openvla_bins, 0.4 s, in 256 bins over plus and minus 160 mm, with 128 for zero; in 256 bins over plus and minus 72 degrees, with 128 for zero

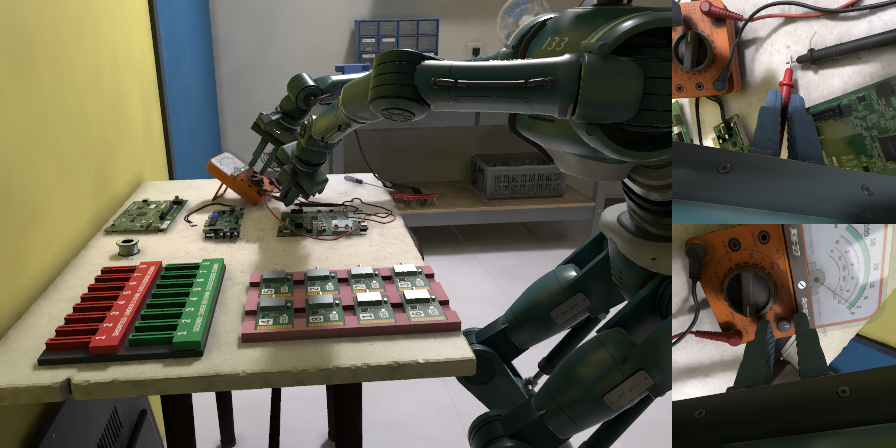R -179 -133 1351, -53 73 43, -81 -59 1, 19. L -104 -56 1251, -35 54 76, 61 75 -25, 8. Base. Camera 1116, -2 -94 -33

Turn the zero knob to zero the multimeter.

127 130 129 128 128 128 45 128 128 128 128 128 128 0 128 128 128
